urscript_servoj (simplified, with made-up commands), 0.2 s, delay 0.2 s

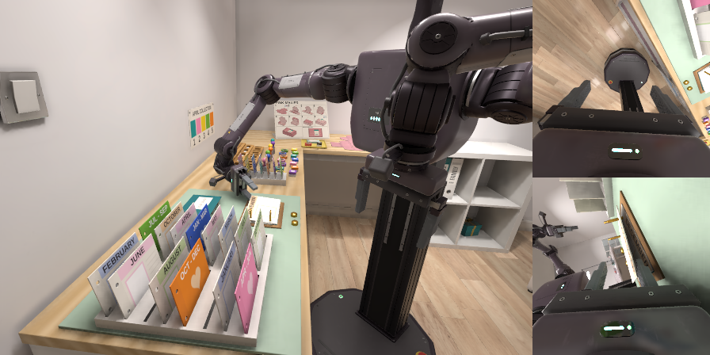R joints 65 81 -116 78 -35 81 -78, 313 -363 57, 0 97 -25, -14 -24 -96, 52. L joints 122 45 -115 117 -76 29 159, 397 161 222, -15 -10 -98, -1 -99 10, 110. Torso joints 717. Base. Camera 839 348 465, -59 -72 -36, -78 63 3
right: servoj([1.1354, 1.4179, -2.0237, 1.3696, -0.6187, 1.4111, -1.3631])
right: rq_move(134)
left: servoj([2.1222, 0.7840, -2.0124, 2.0389, -1.3213, 0.4983, 2.7718])
left: rq_move(0)
set_torso([0.717])
set_base([0.000, 0.000, 0.0000])

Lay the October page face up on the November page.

right: servoj([1.1540, 1.4108, -2.0475, 1.3496, -0.6340, 1.4273, -1.3824])
right: rq_move(129)
set_base([0.000, 0.000, -0.0001])
